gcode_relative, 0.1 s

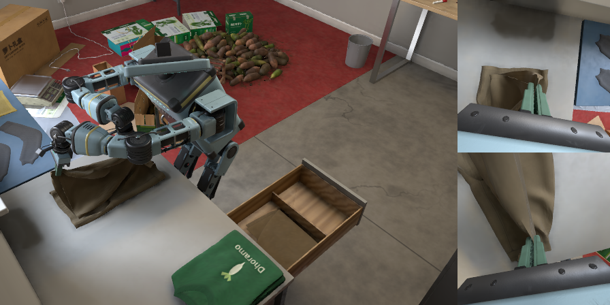R 335 -11 298, 3 0 -100, -12 -99 -1, 3. L 635 -56 350, 30 -13 -95, -16 -98 8, 4. Base. Camera 913 1281 1558, -50 -54 -68, -75 66 2

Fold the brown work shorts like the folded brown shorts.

T1 G91 G1 X0.8 Y-5.1 Z-7.1 A-0.1 B0.1 C-0.8 S1.4
T2 G91 G1 X1.0 Y-7.2 Z-10.8 A-0.3 B-0.3 C-0.2 S0.0
